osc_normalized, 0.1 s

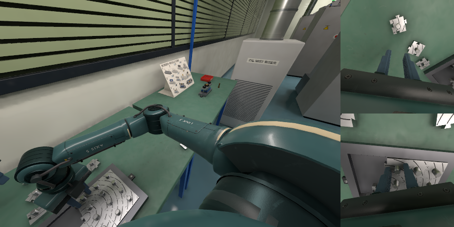R 395 81 40, -1 0 -100, 55 -84 0, 28. L 580 262 110, 0 0 -100, -64 -77 0, 28. Base. Camera 96 -56 495, 62 -52 -59, -64 -77 0

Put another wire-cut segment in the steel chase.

[0.000, 0.000, 0.016, 0.000, 0.000, 0.000, 0.48, 0.000, 0.000, 0.000, 0.000, 0.000, 0.000, 0.48, 0.000, 0.000, 0.000]
